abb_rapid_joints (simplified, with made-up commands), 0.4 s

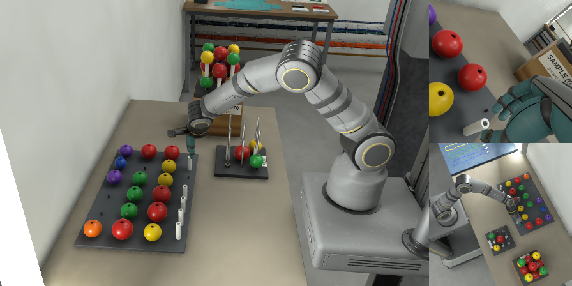R joints -8 39 -29 100 -31 32 92, 498 -210 76, 0 0 -100, 18 -98 0, 23, tips 13 21 104, 18 57 105, 4 57 105. Torso joints 571. Base. Camera 396 811 747, 3 -85 -53, -100 -6 4
MoveAbsJ [-8.4,39.5,-28.9,100.4,-30.5,32.0,91.7], v10, fine, tool0;
g_MoveTo 23.2;
Set_thumb [12.7,21.2,104.3];
Set_index [17.7,57.3,105.0];
Set_middle [3.5,56.7,105.2];
Set_torso [570.9];
Set_base [0.0,0.0,0.0];

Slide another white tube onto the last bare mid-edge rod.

MoveAbsJ [-8.6,42.7,-29.2,100.2,-30.5,29.5,93.6], v50, fine, tool0;
g_MoveTo 15.0;
Set_thumb [12.7,25.1,103.8];
Set_index [17.7,54.4,105.0];
Set_middle [3.6,53.2,104.7];
Set_base [0.0,0.1,0.0];
